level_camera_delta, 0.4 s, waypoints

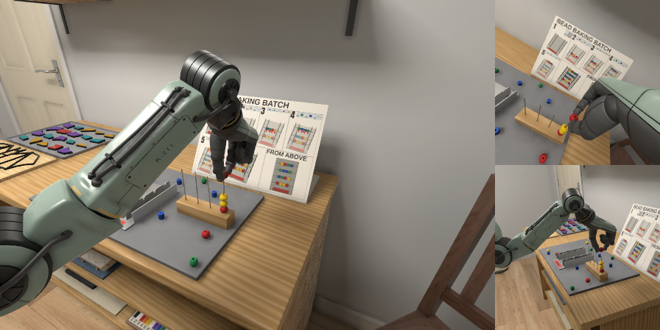R -49 283 533, -15 98 8, 46 0 89, 5, tips 20 38 149, 21 73 150, 9 53 82, -13 50 72. Base. Camera 1208, 0 45 89, 100 -1 0

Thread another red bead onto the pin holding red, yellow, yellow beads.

R500511500500500500495t500504499i500496499m500500500r500500500 B500500500
